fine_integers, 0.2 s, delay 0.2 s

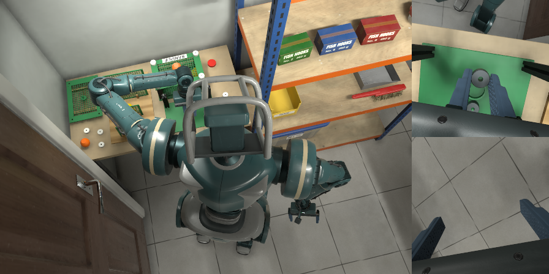R 56 -375 435, -29 -25 -92, -7 97 -24, 110. L 320 202 876, -25 -8 -97, -32 95 0, 25. Base. Camera -313 -57 2205, 37 12 -92, 19 -98 -5
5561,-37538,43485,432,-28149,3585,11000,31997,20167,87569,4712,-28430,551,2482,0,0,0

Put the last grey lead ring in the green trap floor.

5577,-37545,43485,432,-28150,3586,11000,32040,20130,84575,4680,-28448,558,1524,-23,2,1
